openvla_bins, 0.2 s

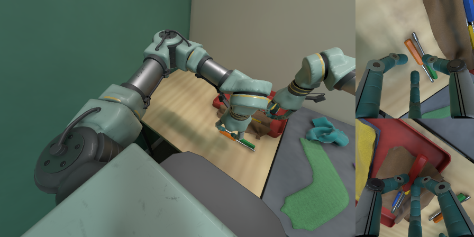R 419 -17 526, 11 53 84, -63 69 -35, 7, tips 0 -20 146, 6 5 146, -6 5 146. L 217 45 494, 19 43 88, 61 -76 23, 31, tips 0 23 146, 20 -11 147, -21 -11 147. Base. Camera 482, 0 -64 -77

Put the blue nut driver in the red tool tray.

124 121 136 126 128 129 0 128 128 128 128 128 128 128 128 128 127 133 127 128 129 126 56 128 128 128 128 128 128 128 128 128 128 128 128
